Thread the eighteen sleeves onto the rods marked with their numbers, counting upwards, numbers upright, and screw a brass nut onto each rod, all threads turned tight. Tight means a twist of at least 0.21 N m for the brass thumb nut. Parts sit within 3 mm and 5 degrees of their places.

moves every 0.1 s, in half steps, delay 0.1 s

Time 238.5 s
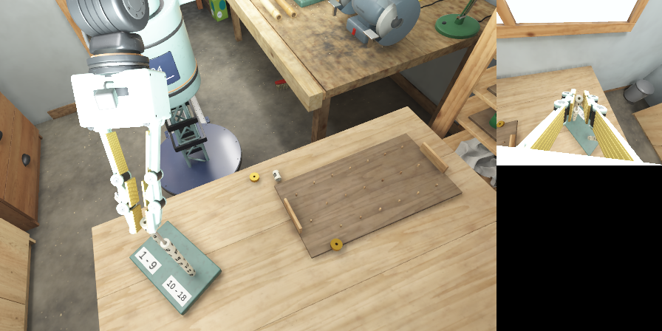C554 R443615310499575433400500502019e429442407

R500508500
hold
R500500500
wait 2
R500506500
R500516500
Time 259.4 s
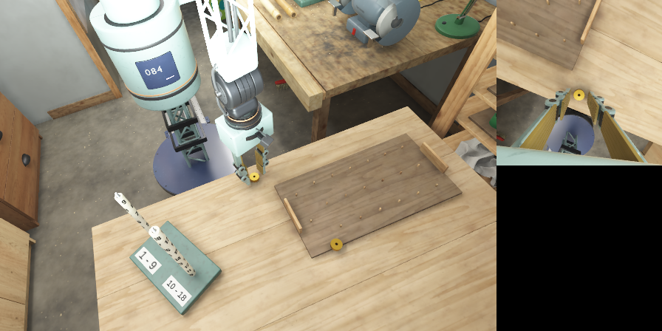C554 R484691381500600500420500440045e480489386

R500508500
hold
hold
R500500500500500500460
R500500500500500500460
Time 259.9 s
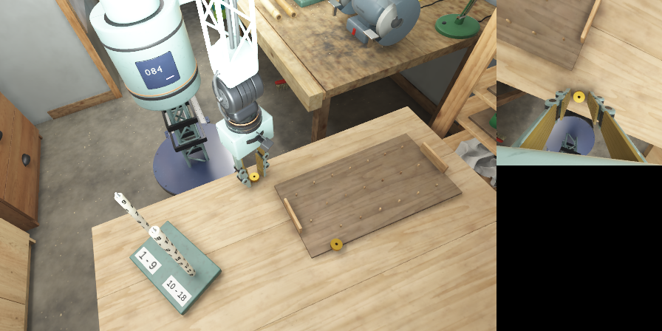C554 R483693381500600500420500440045e480490385

R500500500500500500460
R500500500500500500466
hold
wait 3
R500492500
R500478500
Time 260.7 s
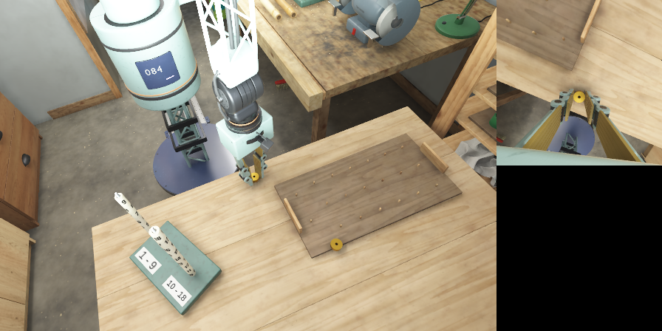C554 R484693381500600500420500440029e480490385

R500454498
R499434496500498500500
R491416486500488500500
R484410474502478500500
R475416457501470502500
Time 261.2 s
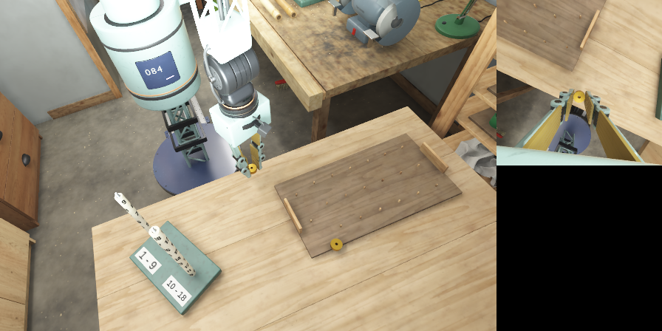C554 R482674378501600499426500433029e471473393

R472424446501466502500
R470432444502464500500
R470438446500464500500
R471444448500464502500
R473446448498464501500
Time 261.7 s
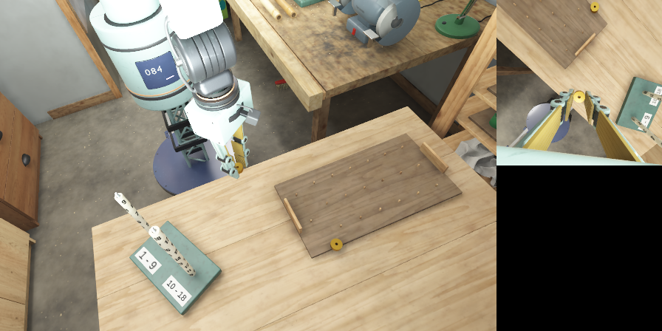C554 R475657365501600501449501414029e457461396

R475448451500464502500
R476450453498464501500
R476450453498466501500
R476450453498466501500
R476448455500464502500
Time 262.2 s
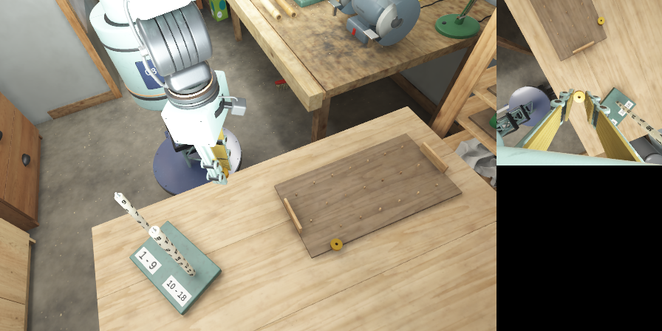C554 R467641351501600500484500401029e443452399

R476450455500464502500
R474448453500466502500
R475448451500464500500
R473448450500464500500
R471446448500466502500
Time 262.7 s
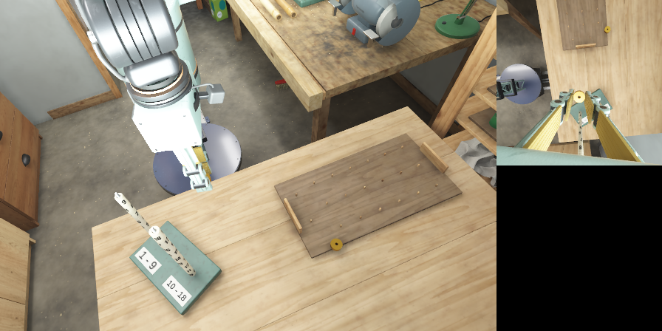C554 R461629339501600501515501401029e436448401

R470444444498466501500
R467442439498464501500
R463442432500466500500
R462448427500472500500
R463462430500480502500
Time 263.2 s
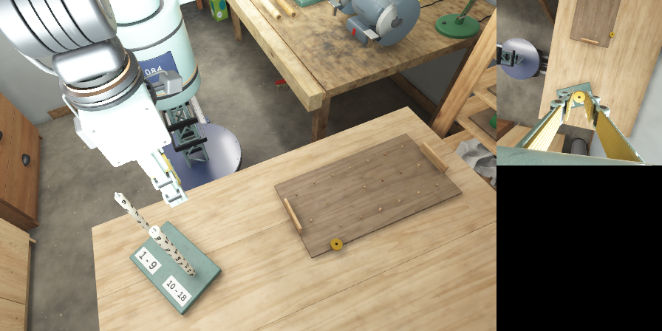C554 R451612320501600501549501413029e425445401

R469480439498488501500
R479502458
R487516476
R496516491
R499506498
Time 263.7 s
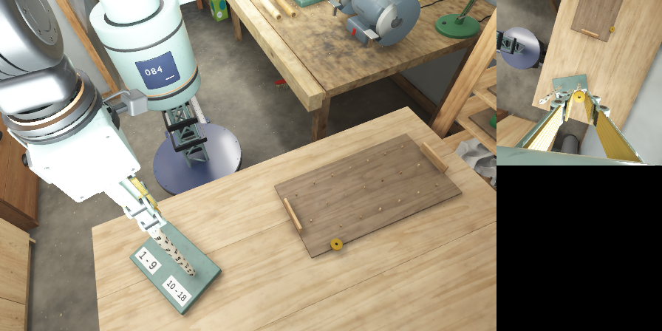C554 R446611310500600501553501415029e423449396

R500502500
hold
hold
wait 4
R498502500
R497504497
